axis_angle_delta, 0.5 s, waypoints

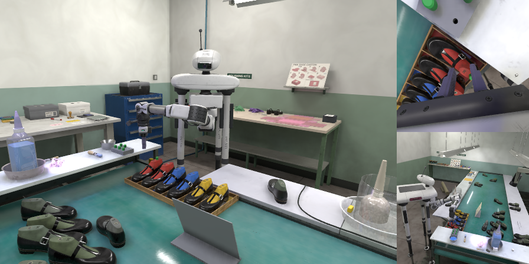R 357 -373 891, 0 0 -100, -100 -8 0, 30. Base. Camera 1774 -180 1326, -97 8 -24, 8 100 2

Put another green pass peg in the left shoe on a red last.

position: 2.9 -11.3 3.0; rotation: -0.67 -0.73 -0.10 0.3
base: 0.0 0.0 0.0
